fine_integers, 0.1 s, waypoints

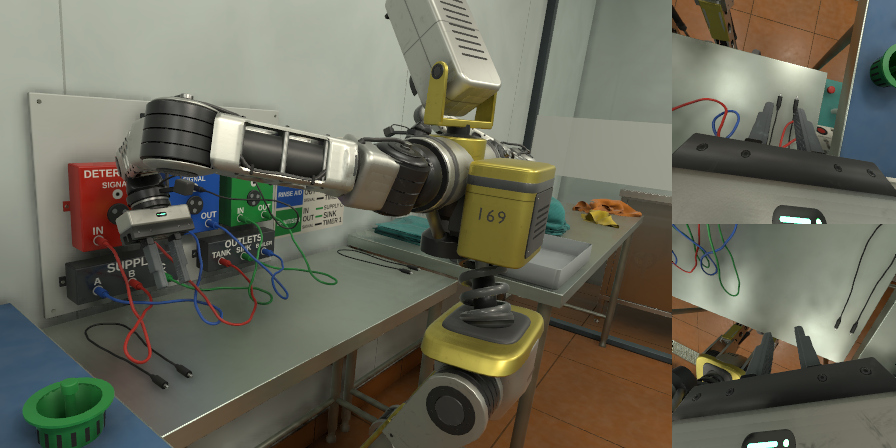R 298 -306 278, 13 34 -93, 41 -87 -26, 30. L 362 372 166, -50 4 -87, 7 100 0, 30. Base. Camera -264 831 460, 54 -81 -24, -82 -57 8
29827,-30643,27835,-27566,-5658,-2784,3012,36195,37161,16607,-971,-26153,-288,3004,0,0,0

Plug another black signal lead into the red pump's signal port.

29811,-30623,27817,-27557,-5656,-2852,3012,34545,37386,14906,-1207,-26205,-370,3004,-15,-6,2
